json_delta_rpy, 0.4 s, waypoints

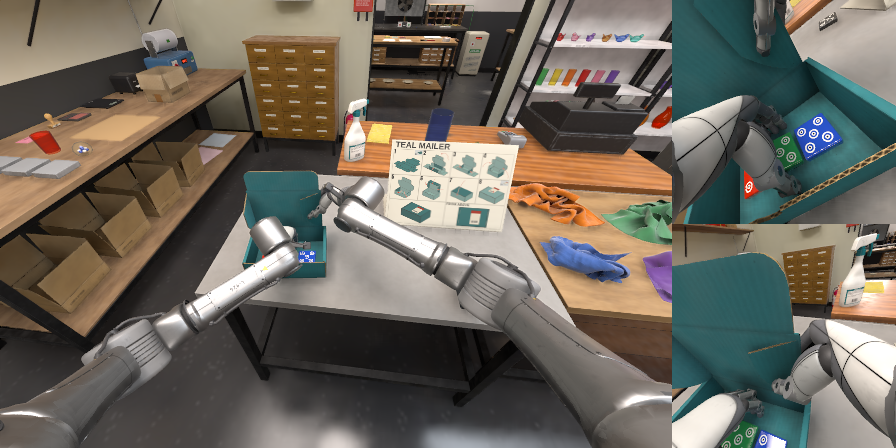R 768 114 137, -3 67 -75, 100 8 3, 4, tips 15 31 134, 24 51 135, 7 51 135, -11 52 131. L 683 177 17, 1 1 -100, -100 -6 -1, 83, tips 10 0 133, 25 -99 135, 6 -100 135, -11 -101 132. Base. Head 3 42. Camera 136 5 664, 74 4 -68, 5 -100 0

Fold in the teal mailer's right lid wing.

{"right": {"position": {"x": 1.3, "y": -29.4, "z": 0.6}, "rotation": {"roll": -3.5, "pitch": -0.1, "yaw": -0.4}, "grip": 0.06, "thumb": {"thumb_x": 0.0, "thumb_y": -0.5, "thumb_z": -0.5}, "index": {"index_x": 0.3, "index_y": 3.5, "index_z": 0.3}, "middle": {"middle_x": -0.2, "middle_y": 2.2, "middle_z": -0.1}, "ring": {"ring_x": 0.0, "ring_y": 2.5, "ring_z": 0.2}}, "left": {"position": {"x": -1.0, "y": 0.5, "z": -6.1}, "rotation": {"roll": -0.2, "pitch": -0.6, "yaw": 0.4}, "grip": 0.83, "thumb": {"thumb_x": 0.0, "thumb_y": 0.0, "thumb_z": 1.0}, "index": {"index_x": 0.0, "index_y": -4.0, "index_z": 0.0}, "middle": {"middle_x": 0.0, "middle_y": -2.6, "middle_z": 0.7}, "ring": {"ring_x": 0.0, "ring_y": -1.5, "ring_z": 0.0}}, "base": {"forward": -0.1, "left": -0.1, "turn_left": 0.0}}
